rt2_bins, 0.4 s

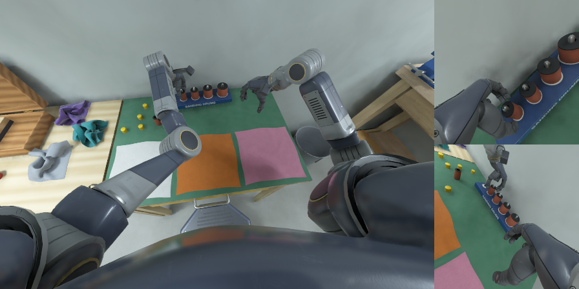R 506 -210 962, 0 1 -100, 87 49 0, 70, tips 15 4 125, 24 89 125, 6 89 125, -10 40 66, -22 39 59. L 698 83 891, -3 -1 -100, -98 19 2, 48, tips 15 -15 125, 23 -79 125, 6 -78 126, -10 -40 64, -21 -39 59. Base. Head -8 61. Camera 99 -11 1394, 48 -7 -87, -14 -99 0

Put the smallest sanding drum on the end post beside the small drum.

0 128 128 128 128 128 128 69 128 128 128 128 128 128 128 128 128 128 128 128 128 128 128 128 128 134 128 128 128 121 128 128 128 128 127 128 128 127 128 128 128 128 128 128 128 128 128 128 128 128
